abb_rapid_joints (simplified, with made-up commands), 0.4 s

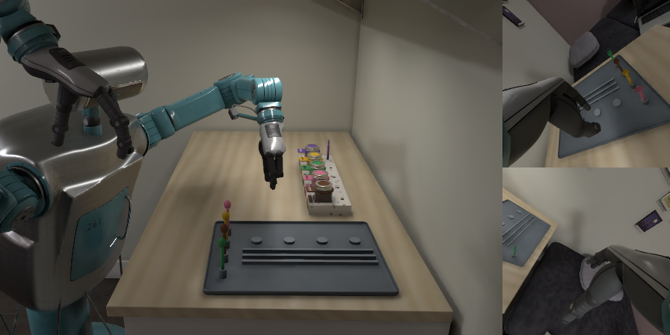R joints 170 60 -80 101 106 -114 45, 445 -314 360, 0 0 -100, 100 0 0, 96, tips 15 -12 123, 21 106 124, 4 106 125. L joints 140 52 -97 107 110 -62 -2, 573 154 137, 0 1 -100, -54 84 0, 19, tips 15 -21 125, 15 -66 126, 6 -43 74. Torso joints 58. Base. Camera 880 -840 566, -32 88 -36, 94 34 0
T_ROB_R: MoveAbsJ [169.9,59.9,-79.8,100.9,105.7,-114.2,45.2], v10, fine, tool0;
T_ROB_R: g_MoveTo 96.0;
T_ROB_R: Set_thumb [15.0,-12.0,123.1];
T_ROB_R: Set_index [21.2,105.6,124.3];
T_ROB_R: Set_middle [4.1,106.3,125.3];
T_ROB_L: MoveAbsJ [140.2,51.7,-97.0,107.0,110.5,-61.6,-1.9], v10, fine, tool0;
T_ROB_L: g_MoveTo 19.4;
T_ROB_L: Set_thumb [15.2,-20.5,125.0];
T_ROB_L: Set_index [15.4,-66.4,125.8];
T_ROB_L: Set_middle [6.2,-43.5,74.5];
Set_torso [58.2];
Set_base [0.0,0.0,0.0];

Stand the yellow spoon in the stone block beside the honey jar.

T_ROB_L: MoveAbsJ [142.5,42.7,-96.7,115.2,107.8,-56.3,11.2], v300, fine, tool0;
T_ROB_L: g_MoveTo 11.3;
T_ROB_L: Set_thumb [15.3,-27.3,123.9];
T_ROB_L: Set_index [15.5,-63.5,125.8];
T_ROB_L: Set_middle [6.2,-43.5,73.5];
Set_base [0.0,-0.1,0.0];
